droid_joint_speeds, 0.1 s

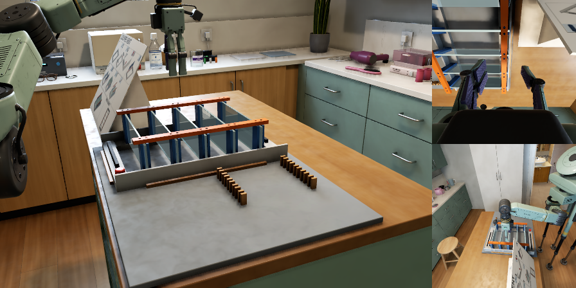R joints -63 114 77 69 71 110 7, 740 233 215, 0 0 -100, 34 94 0, 69. Torso joints 618. Base. Camera 149 -623 405, 60 71 -37, 75 -66 -3

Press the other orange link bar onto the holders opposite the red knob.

[0.00, 0.00, 0.00, 0.00, 0.00, 0.00, 0.00, 0.41, 0.000, 0.000, 0.000, 0.00]
